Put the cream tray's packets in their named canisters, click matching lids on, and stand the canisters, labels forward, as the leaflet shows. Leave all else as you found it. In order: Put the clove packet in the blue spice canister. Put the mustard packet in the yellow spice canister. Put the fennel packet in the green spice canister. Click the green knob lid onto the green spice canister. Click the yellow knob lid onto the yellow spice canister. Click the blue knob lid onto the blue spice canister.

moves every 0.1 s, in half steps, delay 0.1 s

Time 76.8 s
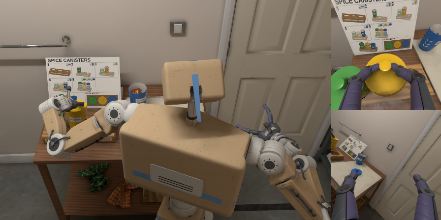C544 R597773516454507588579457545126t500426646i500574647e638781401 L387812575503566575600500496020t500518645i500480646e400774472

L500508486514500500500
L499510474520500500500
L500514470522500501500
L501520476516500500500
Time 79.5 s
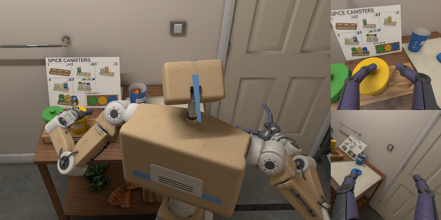C544 R597773516454507588579457545126t500426646i500574647e638781401 L403814566515552584598500483043t500530646i500471647e412785458

L620512526502528500500
L616512524502528500500e509516527
L618514522502528498500
L618520522500530498500
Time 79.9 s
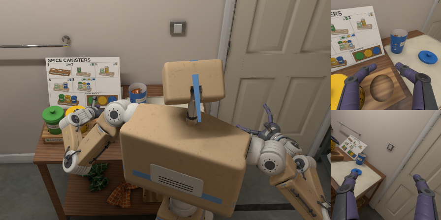C544 R597773516454507588579457545126t500426646i500574647e638781401 L429817572531552580593501464043t500530646i500471647e415789464

L616526524500528498500
L612534523500528498500
L608540523502526498500
L606546522502526500500
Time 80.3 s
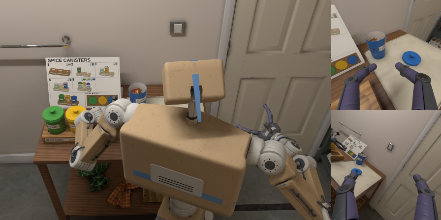C544 R597773516454507588579457545126t500426646i500574647e638781401 L451823577545551573585500447043t500530646i500471647e419793472

L608548521500526500500
L608550521500526500500
L606548520500524500500
L600544520500524500500
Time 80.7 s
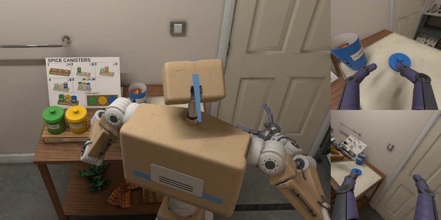C544 R597773516454507588579457545126t500426646i500574647e638781401 L478835582560550562572500430043t500530646i500471647e430799487

L588540518500520500500
L569532514500516500500
L547520508500512500500
L528510503
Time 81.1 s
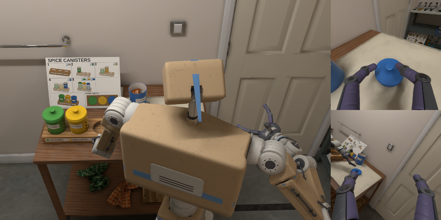C544 R597773516454507588579457545126t500426646i500574647e638781400 L496843586568550553561500421043t500530646i500471647e437800497

L510502501500502500500
hold
hold
hold
